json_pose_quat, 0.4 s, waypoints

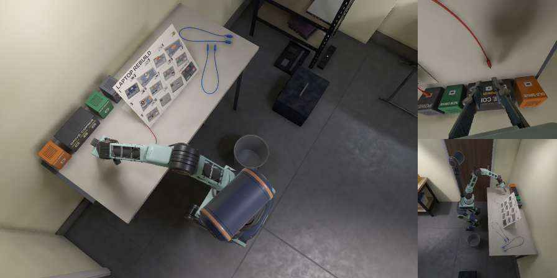R 643 147 100, 56 -6 -83, -4 99 -10, 29. Base. Camera -42 269 1501, 18 -28 -94, -85 -53 0
{"arm": {"position": [0.643, 0.147, 0.100], "rotation": [0.289, -0.032, 0.956, -0.042], "gripper": 0.029}, "base": [0.000, 0.000, 0.000]}

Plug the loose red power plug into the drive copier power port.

{"arm": {"position": [0.643, 0.156, 0.095], "rotation": [0.297, -0.027, 0.954, 0.006]}}
